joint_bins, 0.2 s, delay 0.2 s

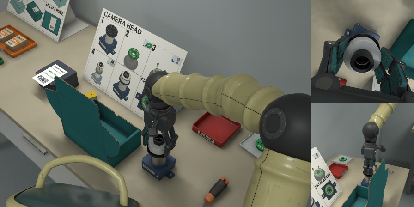R joints 142 -2 52 101 -34 -57 66, 600 199 907, 0 0 -100, 0 100 0, 64. Torso joints 434. Camera -58 -207 1832, 60 39 -70, 54 -84 1

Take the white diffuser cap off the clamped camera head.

128 132 128 123 128 121 123 123 127
